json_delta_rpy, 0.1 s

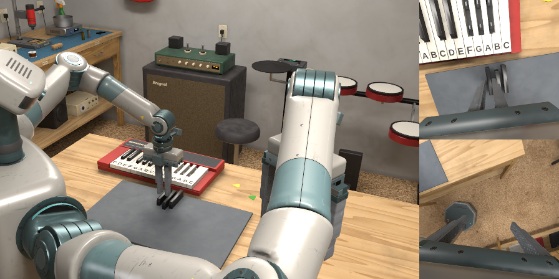R 387 -480 1272, 0 0 -100, 0 -100 0, 128. L 598 258 904, 0 0 -100, 46 -89 0, 18. Base. Camera -162 -900 1776, 57 69 -44, 78 -63 2

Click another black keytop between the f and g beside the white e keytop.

{"left": {"position": {"x": 0.2, "y": 0.0, "z": -1.2}}}
